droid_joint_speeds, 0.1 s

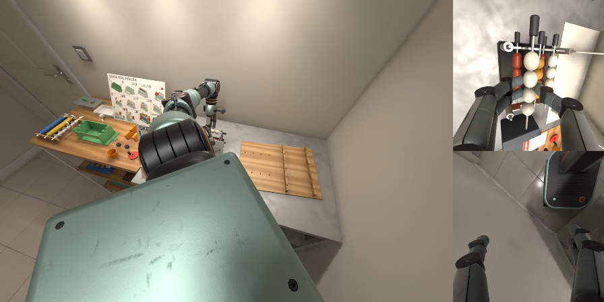R joints -34 6 136 -1 -103 -90, 224 -277 905, -3 -12 -99, -7 99 -12, 126, tips 0 -75 146, 12 74 147, -12 74 147. L joints 5 67 42 74 -100 7, 257 692 963, -23 -32 -92, -58 -71 39, 13, tips 0 15 146, 12 -15 147, -12 -16 147. Torso joints 835. Base. Head 66 52. Camera 82 70 1589, 25 55 -79, 91 -41 0

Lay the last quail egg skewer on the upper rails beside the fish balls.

[0.00, 0.02, 0.00, 0.02, 0.01, 0.01, 0.00, 0.000, 0.000, 0.000, 0.000, 0.000, 0.000, 0.000, 0.000, 0.000, 0.52, -0.29, -0.67, -0.56, 0.14, -0.43, 1.00, 0.000, 0.000, 0.000, 0.000, 0.000, 0.000, 0.000, 0.000, 0.000, 0.001, 0.000, 0.000, 0.00, 0.00, 0.00]
